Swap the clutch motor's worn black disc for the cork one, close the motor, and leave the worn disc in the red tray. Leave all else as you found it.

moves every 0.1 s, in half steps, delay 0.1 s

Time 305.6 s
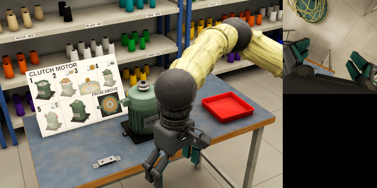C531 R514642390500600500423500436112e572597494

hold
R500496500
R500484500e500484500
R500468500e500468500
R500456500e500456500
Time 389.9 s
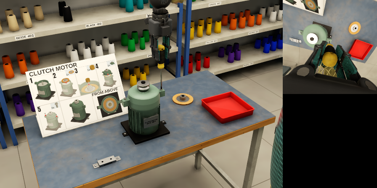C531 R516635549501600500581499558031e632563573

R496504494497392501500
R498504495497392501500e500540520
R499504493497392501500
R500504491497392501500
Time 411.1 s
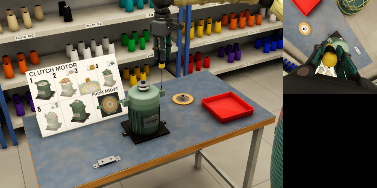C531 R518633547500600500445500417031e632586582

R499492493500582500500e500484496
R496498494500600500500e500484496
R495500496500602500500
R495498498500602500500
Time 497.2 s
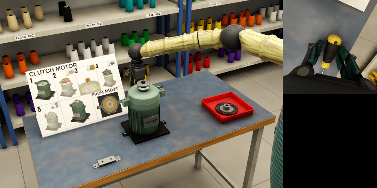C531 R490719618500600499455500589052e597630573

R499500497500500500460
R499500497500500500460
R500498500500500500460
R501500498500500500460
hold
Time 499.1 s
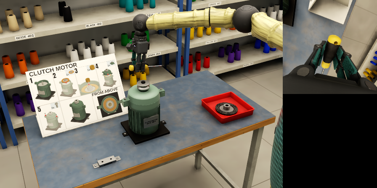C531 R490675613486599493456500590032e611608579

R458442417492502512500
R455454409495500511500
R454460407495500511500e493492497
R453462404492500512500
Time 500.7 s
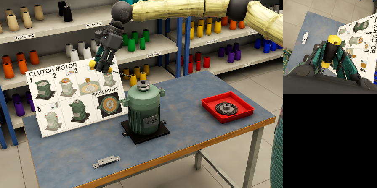C531 R452640536455587479458500591032e595594569

R456468408495500511500
R458490413493500515500
R464520424493502516500
R482556457492502514500
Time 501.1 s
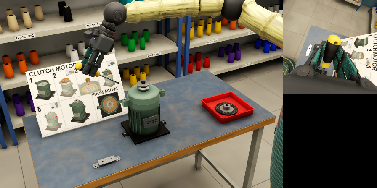C531 R443636517447581476458500591032e588594564

R499578488493500510500
R516572507497500507500e522552525
R526552514498500504500e530534525
R531532514e526520521
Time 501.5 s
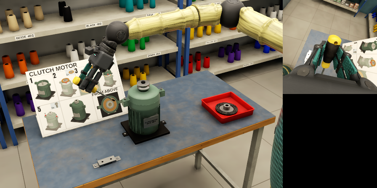C531 R443651514441577473459500591032e591603568

R528522511e523512517
R516512507e516500509
Re504500502
hold
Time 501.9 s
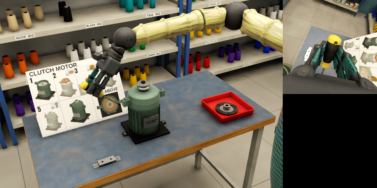C531 R448655516441576473458500591032e595605571

hold
R513490506503500493500
R524482511507500484500
R530474511509500480500
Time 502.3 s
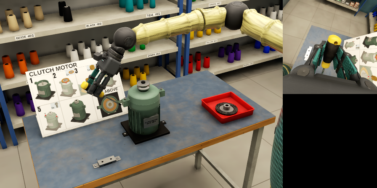C531 R450653517445580475459501591032e595602570

R532478512511500476500
R533478515511500476500
R531480514511500476500
R529480513511500476500
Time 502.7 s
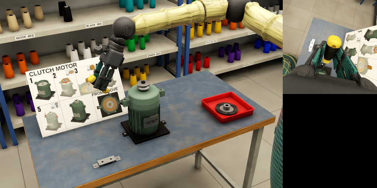C531 R456649520457588480459501591031e595593568

R530482511511500476500
R529484513511500476500
R531486514511500476500
R533486515512500475500
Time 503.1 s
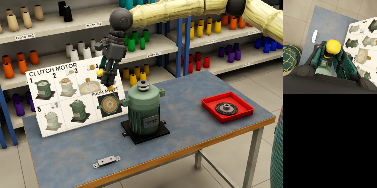C531 R463646523472595487459501591031e593586565

R534490513513500475500
R532492512513498477500
R533494515511500476500
R531494514510500478500
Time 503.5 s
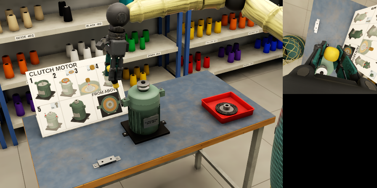C531 R470644526489599495458500591032e591581562

R525492512509500480500
R511480505
R499464497
R497446497501496498500
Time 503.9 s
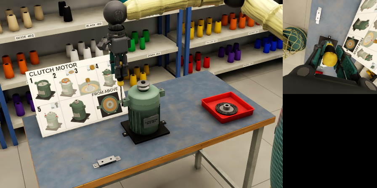C531 R474641528500600500459500591031e589577559

R500438500500490500500
R502458501500468500500
R505484502500442500500
R505500502500420500500
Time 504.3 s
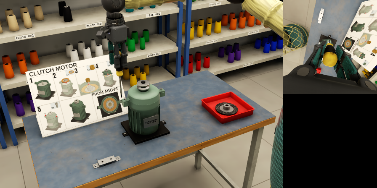C531 R474631528500600500443500582031e590575559

R505502502500408500500
R508502501500402500500
R508500501500402500500
R505500502500402500500
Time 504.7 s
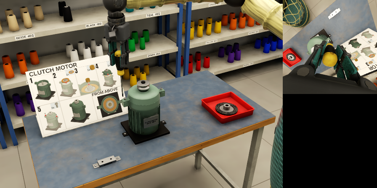C531 R476631529500600500404500527031e591579561

R505502502500400500500
R506502501500400500500e501528512
R506500501500404500500
R507500503501414498500
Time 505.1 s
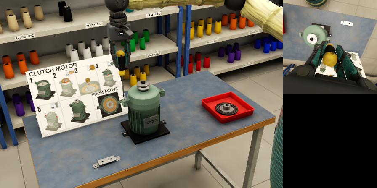C531 R477631529500600500411500455031e591585564

R505500502500426500500
R503500499500446500500
R502500501500464500500
R500500500500482500500
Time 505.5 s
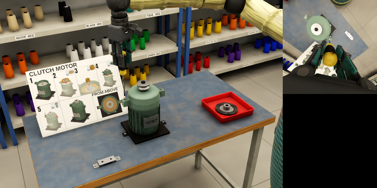C531 R478631530500600500445500417031e592587565

R501500498
hold
hold
R501502498
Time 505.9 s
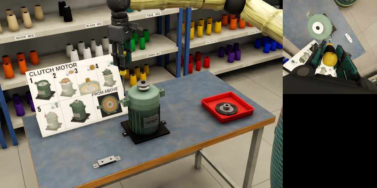C531 R478632530500600500447500415031e592587565

R502506495
R502506496
R499504497
hold
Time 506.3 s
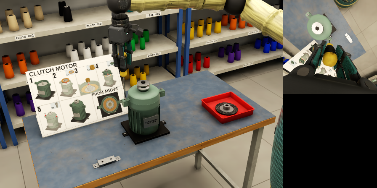C531 R478633529500600500447500415031e592587565

hold
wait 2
R500502500
R500506500
R500508500
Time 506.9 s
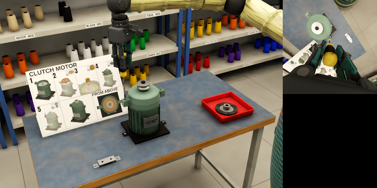C531 R478634529500600500447500415031e592588565

R501508498
hold
R500508500
hold
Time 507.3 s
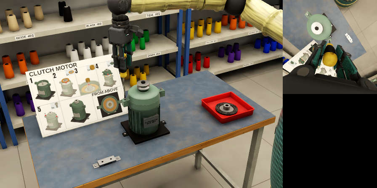C531 R478634529499600500446500416031e592587565

hold
R498508499501540498500
R496508498499584497500
R496506498500602500500
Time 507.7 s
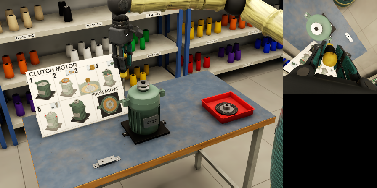C531 R478634529500600500430500428031e592586564

R498506499500602500500
R497506501500604500500
R497506503498604499500
R497506501500604500500e500486496
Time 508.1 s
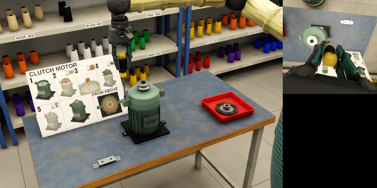C531 R477634529500600499400500506031e592581563

R497506501501604498500
R498506504500604500500
R498506504500606500500
R501506503500608500500
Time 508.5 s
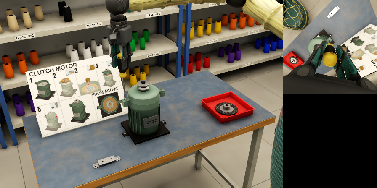C531 R477634530500600499426500568031e593577561

R501506503501608498500
R499506502501582498500
R499506502501538498500
R500506500
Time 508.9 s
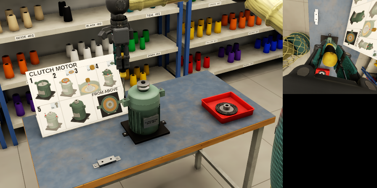C531 R477634530500600499483501599031e593572559

hold
hold
R500506500500528500500
R501506503500572500500
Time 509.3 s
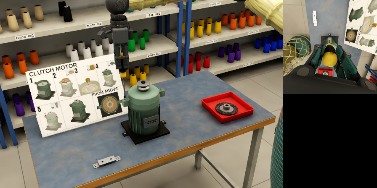C531 R477634530500600499487501599031e593572559

R503506503502600501500
R503506503503608499500e503476488
R503506503501608498500
R503506503501608498500
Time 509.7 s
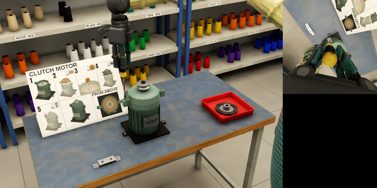C531 R478634531499600499564501577031e594566557

R504506502503608499500
R503506499503608497500
R503506499502608496500
R503506499501608498500
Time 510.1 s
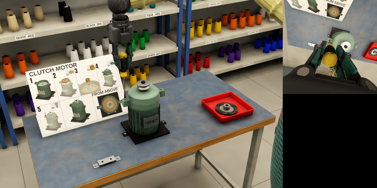C531 R478634531499600499598501518031e595559553

R503506497503610499500
R503506497503608499500
R501506498501580498500
R500506500501538498500
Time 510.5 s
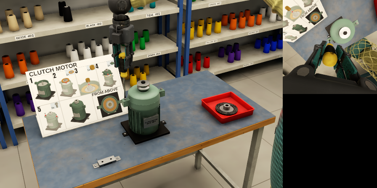C531 R479634530499600499582500443031e595551547

hold
hold
R500496500
R500486500501492498500
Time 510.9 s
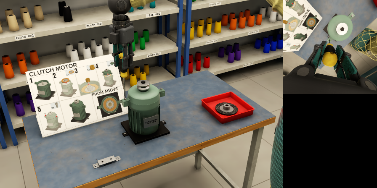C531 R479634530500600499577500436031e595550546

R499484502501454498500
R499492502500412500500
R497500503500394500500
R497502501500392500500
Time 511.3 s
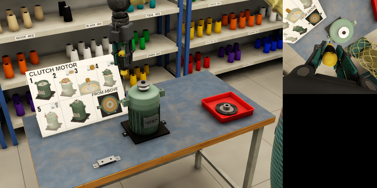C531 R479632531500600500599500484031e595555550

R496500498500392500500
R496498498500394500500
R496498500498394499500
R496500498498394499500
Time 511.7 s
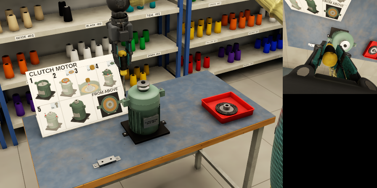C531 R478632531500600500580500560031e594563555

R497502497500394500500
R497500497499394502500
R499498497500394500500
R499498497500394500500
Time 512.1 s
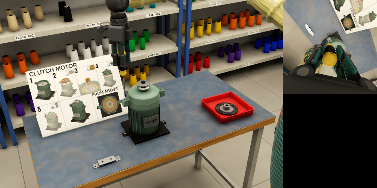C531 R477632531500600500512500599031e593569558

R498500495500392500500
R498500495500392500500
R500500496500394500500
R502500496500394500500e496534514
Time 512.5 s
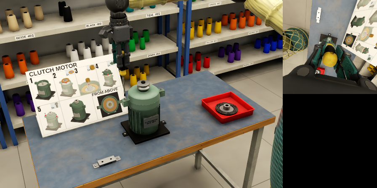C531 R477632530500600500437500578031e593575561

R502498495500394500500
R503500497500394500500
R503500497500394500500
R503500497501394498500
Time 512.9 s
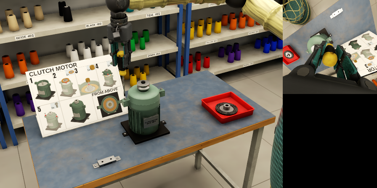C531 R477632529499600500402499519031e592581563

R503498497501396498500
R503500497500398500500
R503500499500398500500
R504498502500400500500
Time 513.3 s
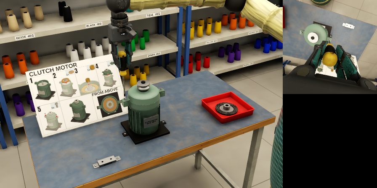C531 R478632529500600500417500444031e592585564

R502502501500428500500
R501508498
R501508498500494500500
hold
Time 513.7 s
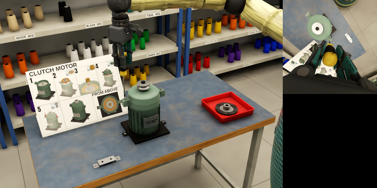C531 R479633529500600500447500416031e592587565

hold
R501500498
hold
R501506498
R501510498500506500500
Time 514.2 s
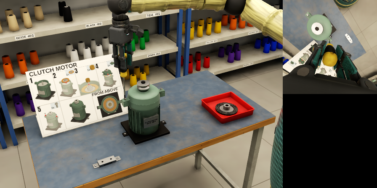C531 R479633529500600500447500415031e592587565

R499508497500542500500e500502500
R496508498500580500500e497496497
R495506498498598499500
R495506498498602499500
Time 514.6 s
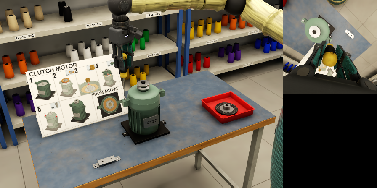C531 R478634529500600500418500442031e592586565

R496506498500604500500
R496506500500606500500
R495506502500608500500
R494506504500608500500
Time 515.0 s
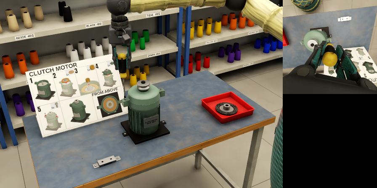C531 R478634529500600500401500516031e592581563

R496506505500608500500e501482494
R498506505500608500500
R498506505500608500500
R498506504501608498500
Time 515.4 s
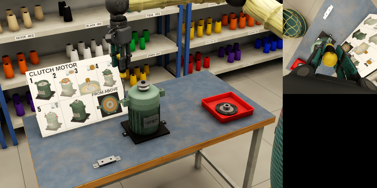C531 R477634530500600499452501588031e592576561

R500506504503608499500
R500506504503608499500
R502506505500608500500e503478493
R502506505501608498500
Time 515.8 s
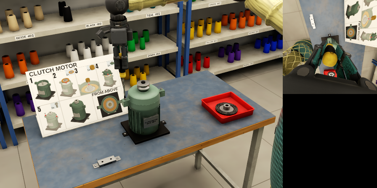C531 R477634530500600499520501598031e593570559

R503506503501608498500
R504506502503608499500
R506504501503608499500
R505504502501608498500
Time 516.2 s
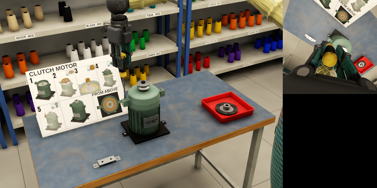C531 R477634531499600499584501554031e594563556

R504504500501608498500
R504504500501606498500
R505504498501606498500e500466476
R503504497501606498500
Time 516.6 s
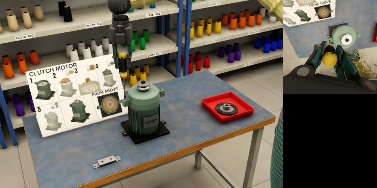C531 R479634531499600499594501467031e595556551

R503504497501580498500
R501504498501536498500
R500504500501508498500
hold
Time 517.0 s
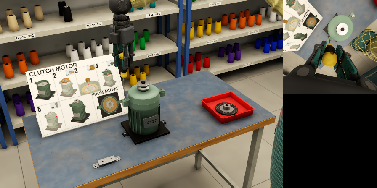C531 R479634531499600500577500436031e595552548

hold
R500498500
R500486500
R500482500501472498500
